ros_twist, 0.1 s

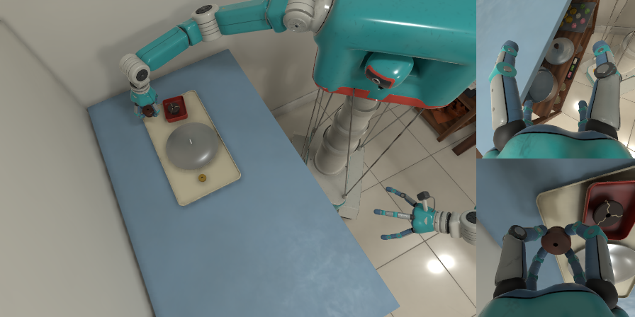R 256 -769 86, 6 -13 -99, 31 94 -11, 41, tips 0 -26 123, 27 0 122, 0 28 123, -27 0 123. L 438 94 68, -14 -78 -61, -95 -7 31, 126, tips 0 73 123, 73 0 123, 0 -73 123, -73 0 123. Base. Camera 749 -242 965, -39 -16 -91, -25 97 -6

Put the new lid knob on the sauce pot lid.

right_twist: {linear: {x: 0.056, y: 0.140, z: 0.116}, angular: {x: -0.04, y: 0.03, z: 0.36}}
right_gripper: {position: 0.026}
right_thumb: {thumb_x: 0.000, thumb_y: 0.000, thumb_z: 0.000}
right_index: {index_x: 0.000, index_y: 0.000, index_z: 0.000}
right_middle: {middle_x: 0.000, middle_y: 0.000, middle_z: 0.000}
right_ring: {ring_x: 0.000, ring_y: 0.000, ring_z: 0.000}
left_twist: {linear: {x: 0.000, y: 0.000, z: 0.000}, angular: {x: 0.00, y: 0.00, z: 0.00}}
left_gripper: {position: 0.126}
left_thumb: {thumb_x: 0.000, thumb_y: 0.000, thumb_z: 0.000}
left_index: {index_x: 0.000, index_y: 0.000, index_z: 0.000}
left_middle: {middle_x: 0.000, middle_y: 0.000, middle_z: 0.000}
left_ring: {ring_x: 0.000, ring_y: 0.000, ring_z: 0.000}
cmd_vel: {linear: {x: 0.000, y: 0.000}, angular: {z: 0.00}}
